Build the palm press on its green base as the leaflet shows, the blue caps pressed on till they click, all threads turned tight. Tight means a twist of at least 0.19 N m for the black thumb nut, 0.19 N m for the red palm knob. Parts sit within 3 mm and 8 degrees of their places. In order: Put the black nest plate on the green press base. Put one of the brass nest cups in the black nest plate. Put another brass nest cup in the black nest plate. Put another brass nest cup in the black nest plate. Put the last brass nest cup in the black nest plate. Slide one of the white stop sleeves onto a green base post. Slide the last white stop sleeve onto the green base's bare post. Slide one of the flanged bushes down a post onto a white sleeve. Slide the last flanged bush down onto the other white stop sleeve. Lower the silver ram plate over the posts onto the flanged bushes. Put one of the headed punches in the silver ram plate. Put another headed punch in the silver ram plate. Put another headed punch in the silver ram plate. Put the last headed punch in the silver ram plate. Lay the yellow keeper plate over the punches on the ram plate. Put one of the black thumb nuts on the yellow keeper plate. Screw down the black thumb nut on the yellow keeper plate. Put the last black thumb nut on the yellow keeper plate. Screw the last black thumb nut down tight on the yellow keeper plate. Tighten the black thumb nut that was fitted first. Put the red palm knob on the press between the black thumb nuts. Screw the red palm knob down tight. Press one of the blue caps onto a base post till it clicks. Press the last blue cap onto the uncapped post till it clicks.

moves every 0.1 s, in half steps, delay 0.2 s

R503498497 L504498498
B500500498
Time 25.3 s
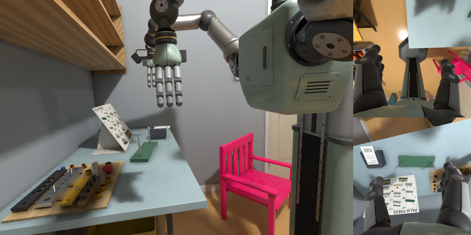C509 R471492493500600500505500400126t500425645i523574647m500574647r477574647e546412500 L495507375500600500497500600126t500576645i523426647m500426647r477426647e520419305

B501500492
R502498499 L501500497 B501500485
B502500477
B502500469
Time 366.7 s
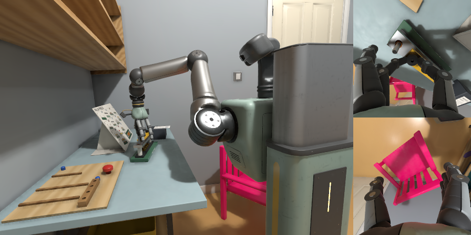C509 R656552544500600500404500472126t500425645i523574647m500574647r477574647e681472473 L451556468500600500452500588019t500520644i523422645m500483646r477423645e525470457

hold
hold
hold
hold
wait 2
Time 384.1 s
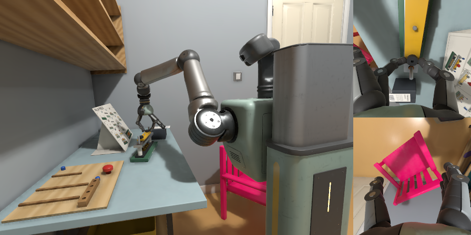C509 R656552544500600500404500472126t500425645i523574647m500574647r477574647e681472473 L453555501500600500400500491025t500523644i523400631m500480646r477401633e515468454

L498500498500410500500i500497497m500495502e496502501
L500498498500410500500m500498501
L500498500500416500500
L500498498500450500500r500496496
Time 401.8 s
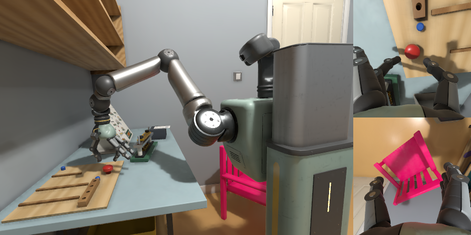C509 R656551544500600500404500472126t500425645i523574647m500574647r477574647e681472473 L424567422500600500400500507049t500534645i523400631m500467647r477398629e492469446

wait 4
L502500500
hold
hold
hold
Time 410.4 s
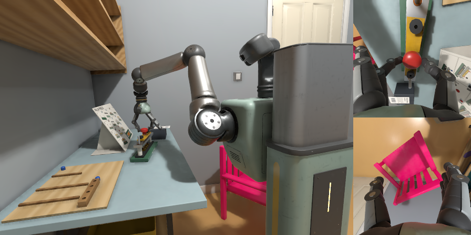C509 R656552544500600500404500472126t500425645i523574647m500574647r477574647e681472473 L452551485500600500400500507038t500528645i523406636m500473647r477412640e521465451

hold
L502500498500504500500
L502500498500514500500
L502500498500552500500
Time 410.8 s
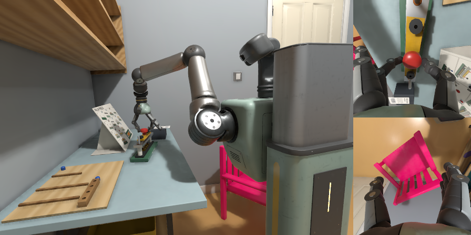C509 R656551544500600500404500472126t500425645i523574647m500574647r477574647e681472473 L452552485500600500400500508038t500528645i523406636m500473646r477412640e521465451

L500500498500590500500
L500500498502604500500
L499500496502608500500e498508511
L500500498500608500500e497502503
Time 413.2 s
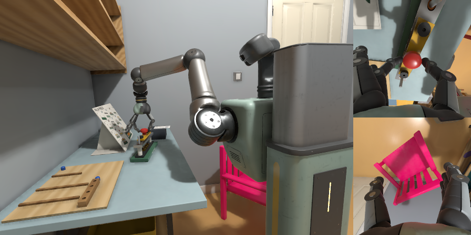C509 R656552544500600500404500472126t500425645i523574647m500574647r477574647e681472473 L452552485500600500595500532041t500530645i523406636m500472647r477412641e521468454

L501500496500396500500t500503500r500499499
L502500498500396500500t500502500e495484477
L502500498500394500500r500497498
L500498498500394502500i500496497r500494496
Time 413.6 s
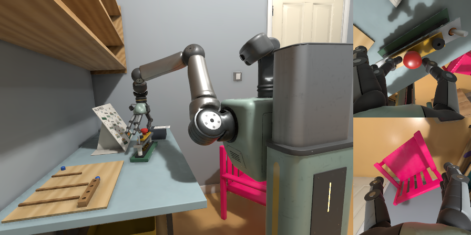C509 R656552544500600500404500472126t500425645i523574647m500574647r477574647e681472473 L452552485500600500545500589044t500532645i523406636m500470647r477414642e520464449

L500498498500398502500i500494495r500488492e497492488
L500498498500398500500i500493495r500491494e498500498
L500500500500396500500i500495496r500488491
L500500500500396500500e498502502
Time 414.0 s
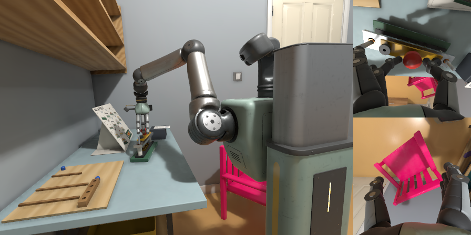C509 R656552544500600500404500472126t500425645i523574647m500574647r477574647e681472473 L452551485500600500467500595045t500532645i523401632m500470647r477408638e520461446

L502498498500396500500i500499499r500493494e499502504
L502498498500398500500r500496496e498502502
L500498498502396500500e497502503
L498500498502394500500e497502503
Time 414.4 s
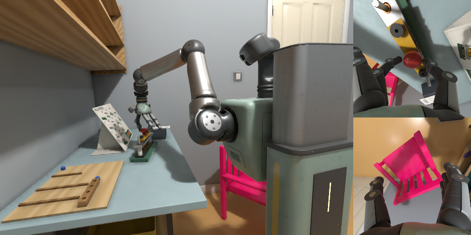C509 R656552544500600500404500472126t500425645i523574647m500574647r477574647e681472473 L453551485500600500410500544045t500532645i523398630m500470647r477399631e520461446

L500500498500394500500i500498498e497502503
L500500498500396500500e497502503
L500498500500398500500e494500501
L500498500500396500500e495502503
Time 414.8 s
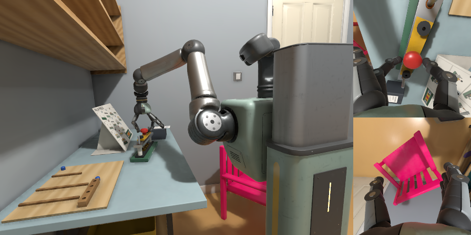C509 R656552544500600500404500472126t500425645i523574647m500574647r477574647e681472473 L453552485500600500406500467045t500532645i523399631m500470647r477398629e520461446

L498498498500398500500
L498500498502396500500
L499500496502402500500
L499498496500438500500
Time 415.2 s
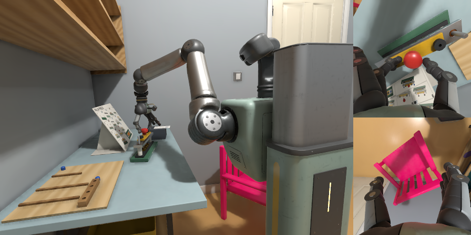C509 R656552544500600500404500472126t500425645i523574647m500574647r477574647e681472473 L452552486500600500457500410045t500532645i523399631m500470647r477398629e519460444

hold
L500500500
hold
hold
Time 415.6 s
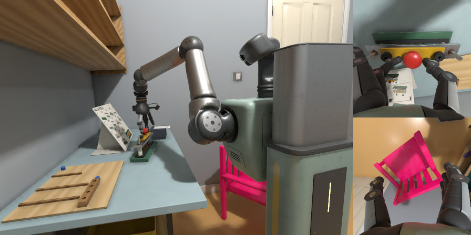C509 R656552544500600500404500472126t500425645i523574647m500574647r477574647e681472473 L452552486500600500483500401045t500532645i523399631m500470647r477398629e518459442

hold
L500498498500502500500t500496500i500498498m500504500
L500498498500504500500t500496499i500499499m500505499
L500498498500506500500t500488497i500501501m500517495r500503503
L500500498500514500500t500480494i500504503m500528490r500505504
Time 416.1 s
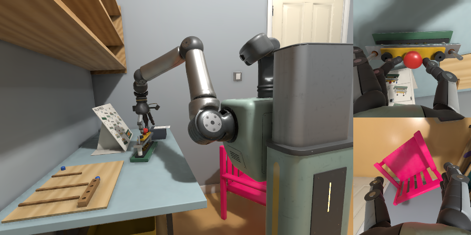C509 R656551544500600500404500472126t500425645i523574647m500574647r477574647e681472473 L452551485500600500481500402041t500531645i523399631m500472647r477398629e518459442

L500498498500550500500t500485496i500507505m500520494r500506505
L502498498500586500500t500485496i500507506r500506505
L502498498500600500500t500487497i500507505m500517495r500506505
L500498498500602500500t500488497i500507504m500515496r500507505
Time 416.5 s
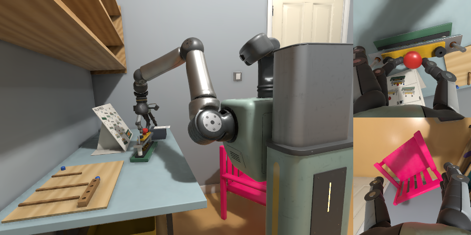C509 R656551544500600500404500472126t500425645i523574647m500574647r477574647e681472473 L452552485500600500447500415036t500529645i523406636m500475646r477403634e519461445

L500498498500604500500t500489497i500507504m500514496r500507505
L500498498500604500500i500507504m500513496r500507504
L499498496500604500500t500490498i500507504r500507504
L499498496500602500500i500507504m500512497r500507504
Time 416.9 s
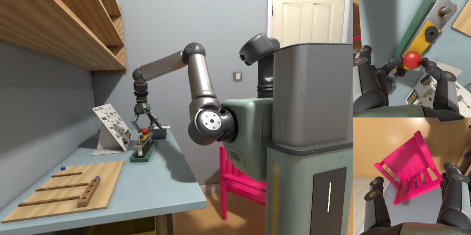C509 R656551544500600500404500472126t500425645i523574647m500574647r477574647e681472473 L453552485500600500403500478036t500529645i523413641m500475646r477411639e522465451

L499498496500604500500i500506503r500507504
L499498496500606500500t500491498r500506503e499514516
L500498498500606500500m500512497e497504505
L500498498500604500500t500492498i500502501m500511497r500503501e497502503
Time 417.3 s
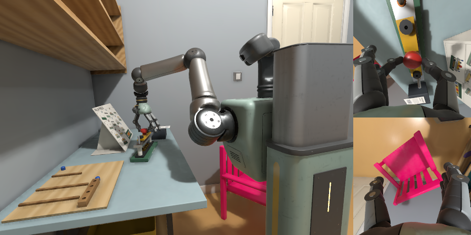C509 R656552544500600500404500472126t500425645i523574647m500574647r477574647e681472473 L452552485500600500415500553037t500529645i523421645m500475646r477419644e522468455

L499498496500602500500r500502501e496502501
L500498498500604500500m500510497e498504502
L500498498500604500500t500493498e498500500
L498498498500604500500e498502502
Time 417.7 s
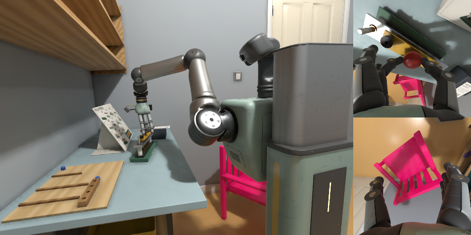C509 R656552544500600500404500472126t500425645i523574647m500574647r477574647e681472473 L452552485500600500478500598037t500529645i523422645m500474646r477422645e522469455

L500498498502604500500m500511497e498500500
L500498498502606500500t500492498e498502502
L500496498500604500500m500512497e498500500
L498496498500606500500e498498498
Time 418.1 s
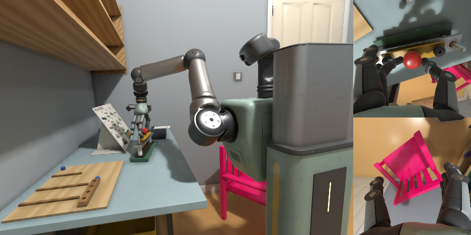C509 R656551544500600500404500472126t500425645i523574647m500574647r477574647e681472473 L452552485500600500553500585037t500529645i523422645m500474646r477422645e522469455

L498498498500604500500e496500501
L500498498500596500500e498502502
L500496498500560500500
L500498498502522500500
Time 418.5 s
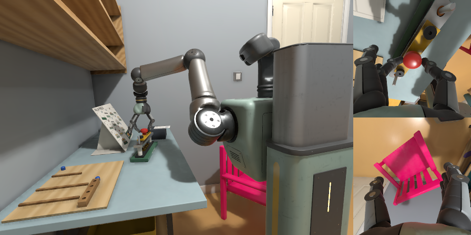C509 R656552544500600500404500472126t500425645i523574647m500574647r477574647e681472473 L452552485500600500597500523037t500529645i523422645m500474646r477422645e522469456

hold
hold
L500498498500496500500t500494499m500509498
Lt500498500m500503500
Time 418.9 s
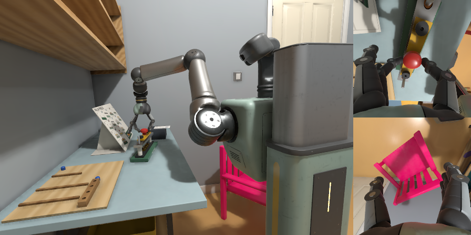C509 R656551544500600500404500472126t500425645i523574647m500574647r477574647e681472473 L452552485500600500599500514037t500529645i523422645m500474646r477422645e522469456

L500498498500494500500t500501500m500499500
L500498498500484500500
L500500498500450500500t500501500m500499500e493490487
L500500498500414500500t500501500m500499500
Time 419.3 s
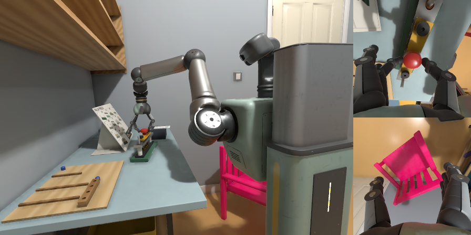C509 R656552544500600500404500472126t500425645i523574647m500574647r477574647e681472473 L452552485500600500598500520040t500530645i523422645m500473647r477422645e522469456

L501500496500398500500t500502500m500498500
L501500496500396500500
L500498498500398500500e490480473
L500498498500398500500i500489494m500499500r500489494
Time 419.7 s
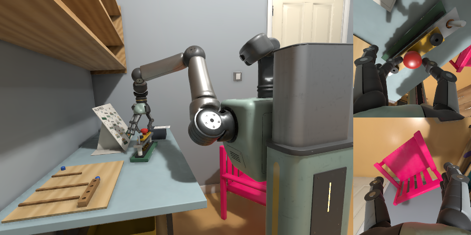C509 R656552544500600500404500472126t500425645i523574647m500574647r477574647e681472473 L452552485500600500561500579043t500532645i523422645m500471647r477422645e521465451

L502500498502396500500i500482490m500499500r500485491
L502500498500394500500i500481488r500481488e496494489
L500498498500396500500i500487491r500485490e497498497
L500498500500398500500e498500500
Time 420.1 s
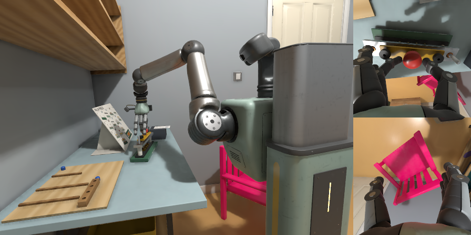C509 R656551544500600500404500472126t500425645i523574647m500574647r477574647e681472473 L452552485500600500487500599044t500532645i523407637m500470647r477409638e520462446

L500498498500398500500r500494495e498502502
L500500498500396500500i500496496e498502502
L500500498500394500500e498502502
L500498500500394500500r500497497e499502504
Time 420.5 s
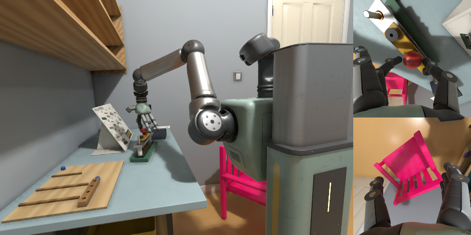C509 R656552544500600500404500472126t500425645i523574647m500574647r477574647e681472473 L452552485500600500421500561045t500532645i523404635m500470647r477400631e520461446

L500498500500396500500i500495496
L500500498500396500500i500495496e496502501
L499500496500396500500e499504504
L500500500500398500500i500496496e497502503
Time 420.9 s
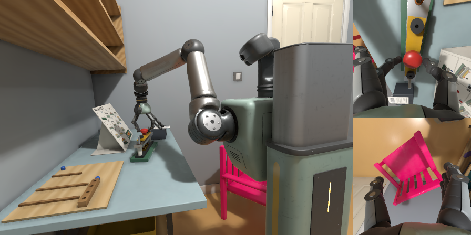C509 R656552544500600500404500472126t500425645i523574647m500574647r477574647e681472473 L453552485500600500401500485045t500532645i523402633m500470647r477400632e520461446

L500498500500396500500i500497497e496500501
L498498498500396500500i500497497e496500499
L498498498502396500500i500497498
L500500498502402500500
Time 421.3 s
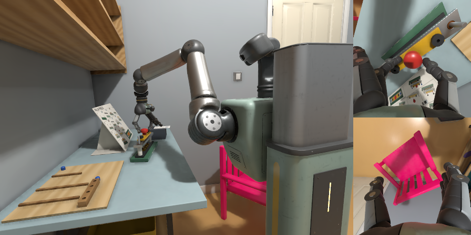C509 R656552544500600500404500472126t500425645i523574647m500574647r477574647e681472473 L452552486500600500440499420045t500532645i523401632m500470647r477400632e520461445

L499500496500438500500i500496497
Li500498498
hold
hold
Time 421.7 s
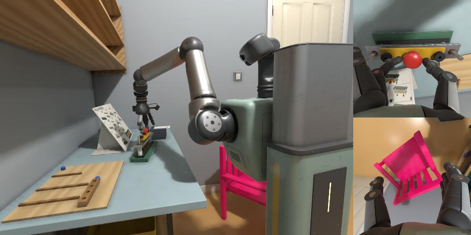C509 R656551544500600500404500472126t500425645i523574647m500574647r477574647e681472473 L452552485500600500483500401045t500532645i523397629m500470647r477400632e518459442

L502498498500502500500t500496500m500504500r500497498
L502498498500504500500t500496499m500505499
L500498498500508500500t500488497i500500499m500517495r500501500
L500500498500516500500t500499500i500497498m500502500r500499499
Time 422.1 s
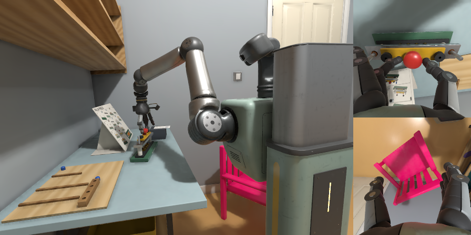C509 R656551544500600500404500472126t500425645i523574647m500574647r477574647e681472473 L452552485500600500482500402041t500531645i523400632m500472647r477399630e518459442

L500500498500548500500t500494499i500498498m500507499r500500501
L500498498500584500500t500489497i500500499m500515496r500504503
L500498498500602500500t500485496i500504503m500522493r500506505
L500500498500606500500t500486496i500506505m500519494r500509507
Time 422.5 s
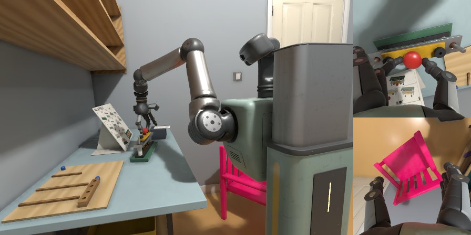C509 R656551544500600500404500472126t500425645i523574647m500574647r477574647e681472473 L452552485500600500449500414037t500529645i523402633m500475646r477399630e520461445

L500498498500604500500t500487497i500505504m500518495r500505504
L500498498500604500500t500488497i500503502m500516495r500503502
L500498498500604500500t500489498m500514496r500501501
L499498496500604500500t500490498i500502501
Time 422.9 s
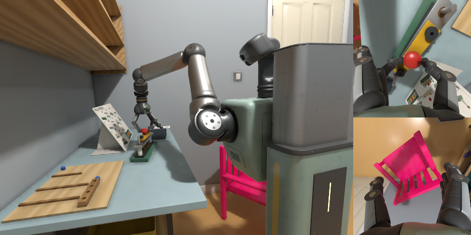C509 R656552544500600500404500472126t500425645i523574647m500574647r477574647e681472473 L453552485500600500403500477036t500529645i523409639m500475646r477410639e522465451

L500498498500604500500t500491498i500503502m500512497r500502501
L500498498500604500500i500504502r500501501e497512515
L500498498500602500500t500492498i500504502m500511497r500501501e496500501
L499498496500602500500t500493498m500510497r500502501e496500501
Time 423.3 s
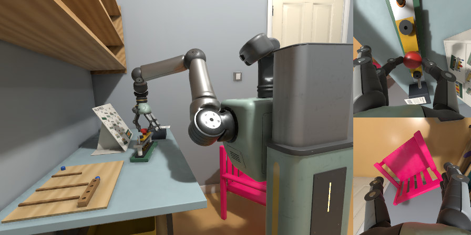C509 R656552544500600500404500472126t500425645i523574647m500574647r477574647e681472473 L452552485500600500416500553037t500529645i523412641m500475646r477412640e523469456

L499498496500604500500i500504502r500501500e496502501
L500498498500606500500i500504502m500509498r500499499e497504503
L500498498500604500500e496500501
L500498498500602500500i500503501m500510497e497496497
